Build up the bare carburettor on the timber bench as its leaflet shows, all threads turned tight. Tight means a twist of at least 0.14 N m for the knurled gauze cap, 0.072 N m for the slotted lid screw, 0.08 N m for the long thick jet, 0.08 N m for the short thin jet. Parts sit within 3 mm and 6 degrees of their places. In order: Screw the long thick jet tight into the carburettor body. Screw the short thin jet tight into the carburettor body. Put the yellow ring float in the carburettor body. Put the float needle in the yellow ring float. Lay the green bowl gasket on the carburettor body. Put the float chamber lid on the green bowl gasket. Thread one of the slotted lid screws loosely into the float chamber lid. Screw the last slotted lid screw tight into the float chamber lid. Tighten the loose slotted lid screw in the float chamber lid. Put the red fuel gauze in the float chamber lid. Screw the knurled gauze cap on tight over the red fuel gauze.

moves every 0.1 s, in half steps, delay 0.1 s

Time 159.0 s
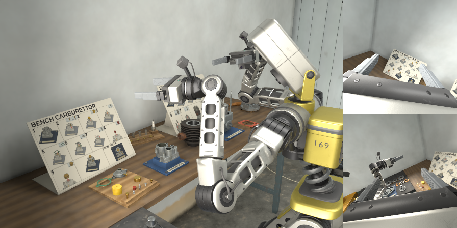C518 R546549534421507439440515579110e591601613 L477559478408508539538488592110e525617421

hold
R500496500 L500496500
R500486500e500486500 L500486500e500486500
R500472500e500472500 L500472500e500472502
R500458500e500460500 L500458500e500460500
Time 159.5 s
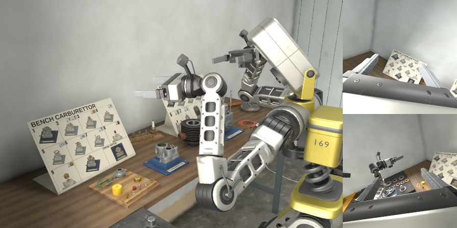C518 R546546534421507439440515579110e590598613 L477555478408508539538488592110e525613420

R500450500e498450500 L500450500e500448496
R500452500e498452500 L500452500e500448496
R502458500e500458500 L500458500e500456498
R500464500e500464500 L500464500e500464500
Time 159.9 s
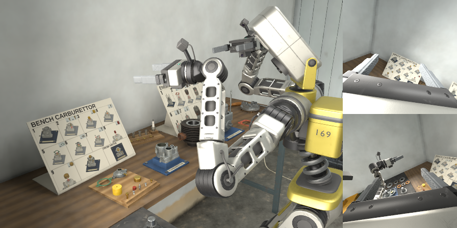C518 R546536534421507439440515579110e590590613 L477546478408508539538488592110e525604420

R500466500e500466500 L500466500e500468502
R500462500e500462500 L500462500e500464502
R500456500e500456500 L500456500e500456500
R500458500e500458500 L500458500e500458500
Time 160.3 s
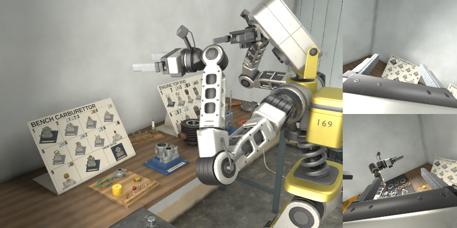C518 R546526534421507439440515579110e590579613 L477536478408508539538488592110e525594420

R500460500e500460500 L500460500e500460500
R500462500e500462500 L500462500e500462500
R500468500e502468502 L500468500e500470502
R500480500e502480502 L500480500e500484506
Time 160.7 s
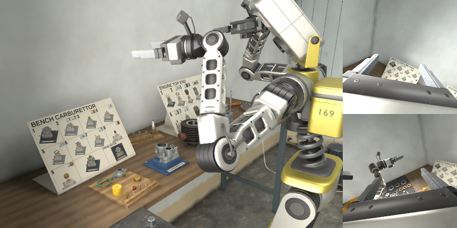C518 R546519534421507439440515579110e590572613 L477528478408508539538488592110e525587420

hold
hold
hold
hold
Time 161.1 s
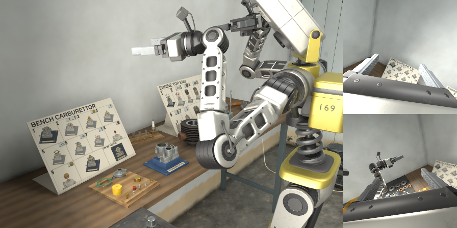C518 R546518534421507439440515579110e591570613 L477527478408508539538488592110e525585421

hold
B503500500
B513500500
B528500500
B542500499
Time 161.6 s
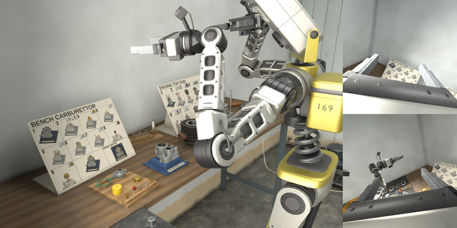C518 R542517537421507439440514579110e586570616 L473527481408508539538488592110e521585424

B551500499
B553500499
B548500499
B537500500
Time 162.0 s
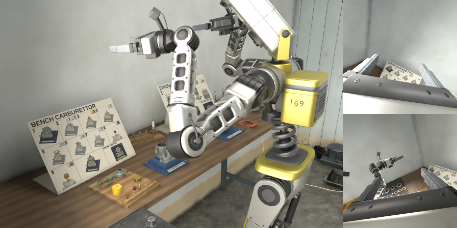C518 R523518551421507439441515579110e568570630 L454527496409509540539488591110e503585438

B522500500
hold
hold
hold
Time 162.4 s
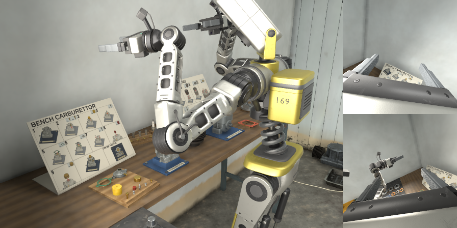C518 R519517555421507439441515579110e564570633 L450527499409509540539488591110e498585441

hold
hold
hold
hold
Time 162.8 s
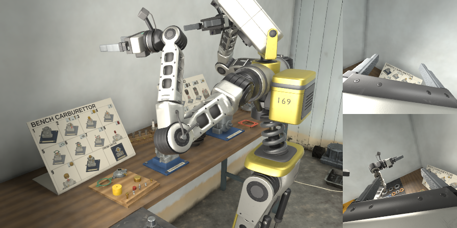C518 R520517554421507439441515579110e564570633 L450527499409508540539488591110e498585441

L504524506495500492460
L509554515491500483460
L516584523486500473460
L522606528483500467478
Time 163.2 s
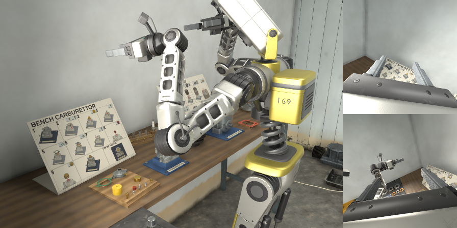C518 R519517554421507439441515579110e564570633 L452535501410518539538489592063e499586441

L525618532481500461500
L525620532479500460500
L527620532479502462500
L529620532481502461500
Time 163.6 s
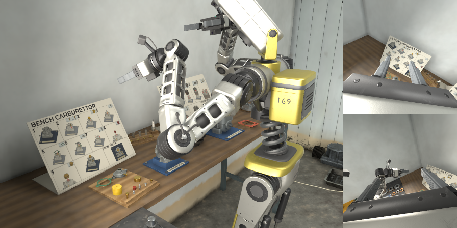C518 R519517554421507439441515579110e564570633 L457561508419548534535493593050e500587440

L529618530481502459500
L528612528481502461500e503462482
L524592524483500469500e497456484
L520570518488500477500e493456493
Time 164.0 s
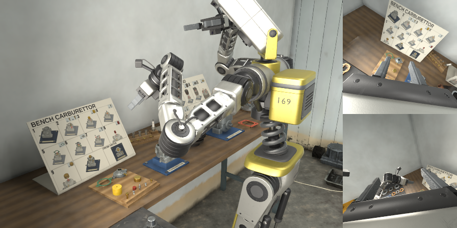C518 R519517554421507439441515579110e564570633 L463586514437573526535496594050e501583438

L515556517490502481500e494450495
L515558515490502479500e488470505
L517570517490502475500e480522526
L522584522488502471500e473564542
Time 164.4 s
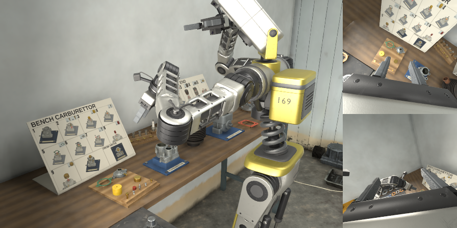C518 R520517554421507439441515579110e564569633 L467600518450584520534499594050e499574437

L520572520488502475500
L515548513491502483500
L508524505
hold
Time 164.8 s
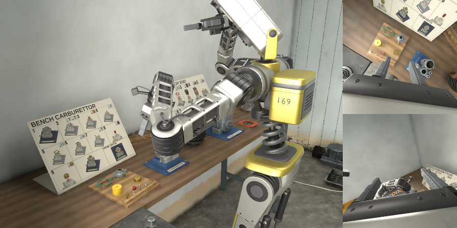C518 R519517554421507439441515579110e564570633 L470613521465593513536500593050e494586446

hold
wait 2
L490500479498502496474
L480502457496504494500
L478500452496504494500
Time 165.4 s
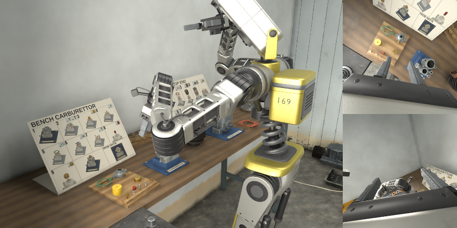C518 R519517554421507439441515579110e564570633 L469614518466593513536501593024e497580441

L480500453498504494500
L480500457498506494500e534338469
L478498456496506494500
L466502435495506492500
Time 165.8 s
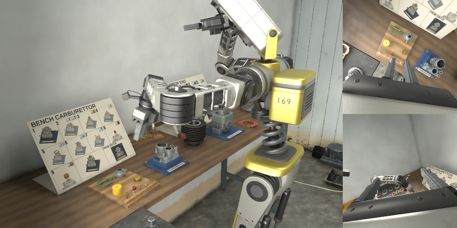C518 R520517554421507439441515579110e564570633 L465614508471595511540502591024e504552434

L459512411493510489500
L461536411491514485500
L470566426488516481500
L484594455488516479500
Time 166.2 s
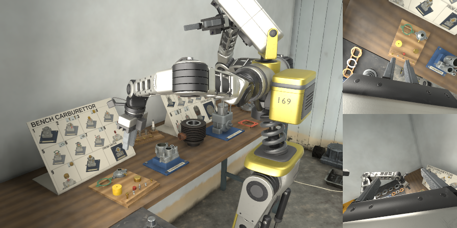C518 R520517554421507439441515579110e564570633 L456620490481598507548502588024e508544433

L496608478488516479500
L503608492491516483500
L504600498493512485500
L504574500495508490500
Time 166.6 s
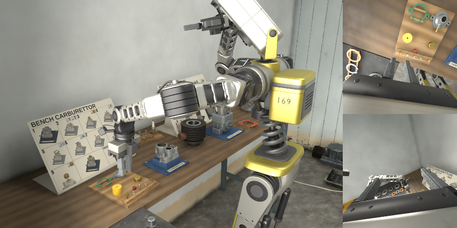C518 R519517554421507439441515579110e564570633 L455642486497600501558501581024e501565435

L502546502
L500522500
hold
hold
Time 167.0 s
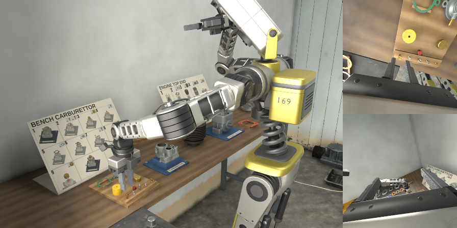C518 R519517554421507439441515579110e564570633 L456651486500600500560500580024e501571435

hold
hold
L500510500
L498522500
L498528502
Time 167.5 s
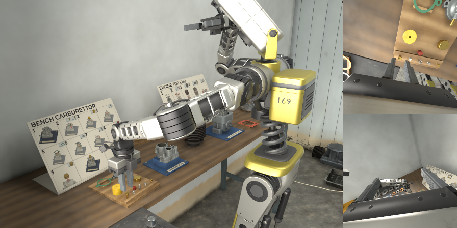C518 R520517554421507439441515579110e564570633 L456653486500600500560500580024e501571435

L500526500
L500520500
L500512500
L500506500
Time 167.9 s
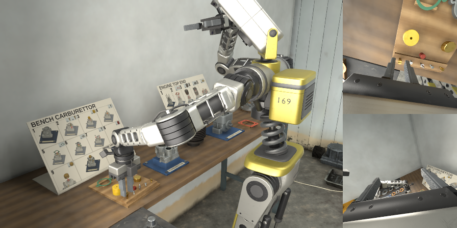C518 R519517554421507439441515579110e564570633 L455658486500600500560500580024e500575436

hold
hold
hold
L500500500500500500476
hold
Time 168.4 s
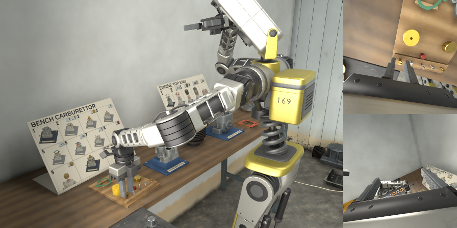C518 R519517554421507439441515579110e564570633 L456659486500600500560500580024e500576436

hold
hold
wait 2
L500488500
L500474500500498500500
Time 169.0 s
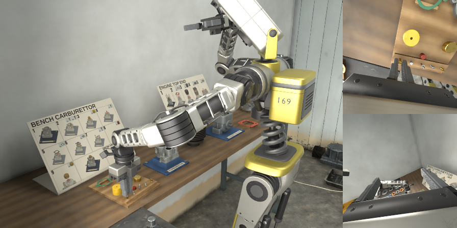C518 R519517554421507439441515579110e564570633 L456658486500600500560500580011e500576436

L500450502500490500500
L505430508500482498500
L514416527500470500500
L526414550500458500500
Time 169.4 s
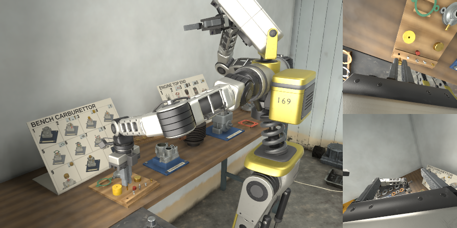C518 R519517554421507439441515579110e564570633 L456646487500600500551500586011e501569435

L538438573500456498500
L548466592500456498500
L553488602500458500500
L555498604500460500500
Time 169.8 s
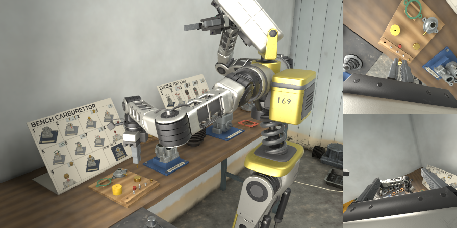C518 R519517554421507439441515579110e564570633 L465634505500600500521500598011e498577438

L557500606500460500500e467582583
L555500606500460500500e461548588
L555500606500462500500e457520588
L555500604502462498500e457502590
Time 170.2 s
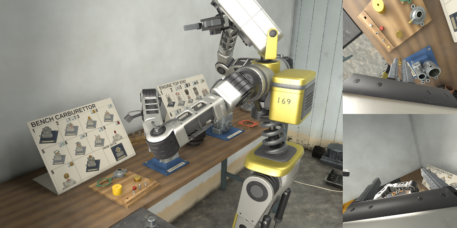C518 R519517554421507439441515579110e564569633 L479634531500600499488500599011e488594461

L555500604502460498500e460492594
L555500602502460500500e468492601
L552500598500462500500e476490600
L547502586500466500500e485490592
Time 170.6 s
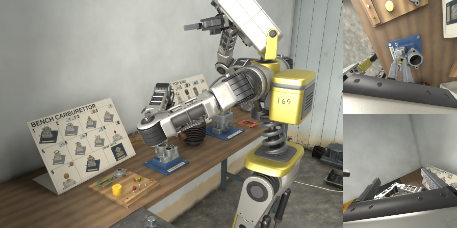C518 R519517554421507439441515579110e564570633 L489634551500600500463500593011e482593477

L531510558500478500500e493490559
L514516529502488500500e498498526
L505512510
L502504502
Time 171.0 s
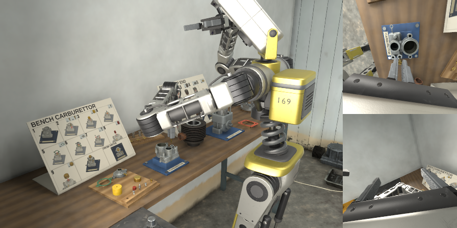C518 R519517554421507439441515579110e564570633 L495636561500600500450500586011e480592492

hold
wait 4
L500502500
L500506500
L502510500
